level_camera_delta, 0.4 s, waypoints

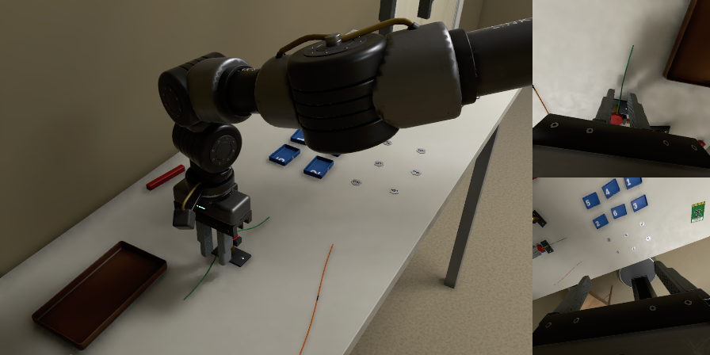R 229 345 914, 0 100 0, 67 0 74, 110. L -80 625 661, 0 100 0, -83 0 55, 25. Camera 661, 0 59 81, 100 0 0

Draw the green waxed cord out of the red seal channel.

R500500500 L500501500501499500475
